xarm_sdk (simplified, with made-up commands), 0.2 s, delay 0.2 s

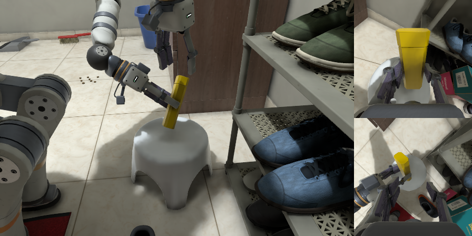R 465 127 409, 10 11 -99, 74 -68 0, 66. L 448 171 274, 81 -19 -56, 11 -88 46, 50. Camera 408 -433 636, 8 82 -57, 99 -10 -1
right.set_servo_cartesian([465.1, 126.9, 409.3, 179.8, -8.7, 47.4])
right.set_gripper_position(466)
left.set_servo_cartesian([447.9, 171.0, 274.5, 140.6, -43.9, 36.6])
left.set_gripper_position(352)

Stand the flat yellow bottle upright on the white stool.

right.set_servo_cartesian([452.4, 160.0, 412.6, 180.0, -11.9, 65.7])
left.set_servo_cartesian([441.1, 175.5, 269.5, 148.3, -61.5, 25.2])
left.set_gripper_position(287)
